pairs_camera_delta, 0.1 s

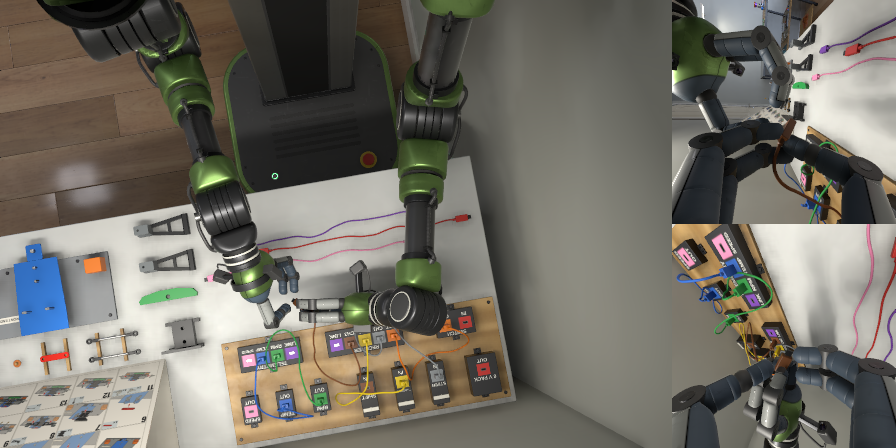R -83 138 1262, 46 45 76, 9 -88 47, 20, tips 0 -19 129, 12 17 130, -12 18 131. L -67 154 1265, -97 4 25, 25 5 97, 0, tips 0 8 129, 12 -9 131, -12 3 127. Base. Camera 1401, 0 -8 -100

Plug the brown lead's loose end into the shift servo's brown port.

R: position x=+8 y=+9 z=+13 rotation rx=+6.1 ry=+1.2 rz=-1.0 grip=-1 thumb thumb_x=+0 thumb_y=+0 thumb_z=+0 index index_x=+0 index_y=+0 index_z=+0 middle middle_x=+0 middle_y=+0 middle_z=+0 | L: position x=+0 y=+0 z=+0 thumb thumb_x=+0 thumb_y=-7 thumb_z=-3 index index_x=+0 index_y=+18 index_z=-15 middle middle_x=+0 middle_y=+3 middle_z=-3 | base forward=+0 left=+0 turn_left=+0.0
